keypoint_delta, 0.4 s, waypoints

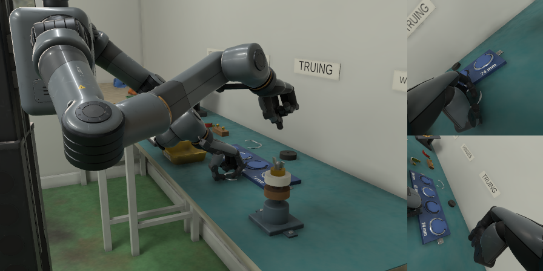R 189 235 918, 33 94 7, 51 -24 83, 0, tips 23 43 81, 23 47 124, 6 44 75, -13 40 67. L 67 431 1051, 8 100 5, -87 10 -48, 5, tips 17 -31 108, 25 -62 109, 6 -44 75, -13 -40 66. Camera 433, 0 27 96, 100 1 0

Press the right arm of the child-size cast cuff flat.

R502501501500500500500500500t500501499i500500500m500500500r500501500 L495492497506500503496501498t502491495i500499500m500500500r500500500
